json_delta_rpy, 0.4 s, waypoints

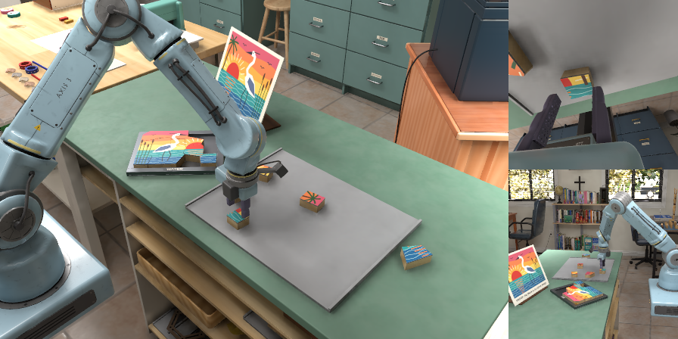R 469 -213 59, 0 -1 -100, -15 -99 1, 45. Base. Camera -91 -781 754, 58 56 -59, 69 -73 -1

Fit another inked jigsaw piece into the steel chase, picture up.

{"arm": {"position": {"x": -0.1, "y": 0.8, "z": -17.4}, "rotation": {"roll": 0.0, "pitch": 0.0, "yaw": -0.2}}, "base": {"forward": -0.1, "left": 0.3, "turn_left": 0.0}}
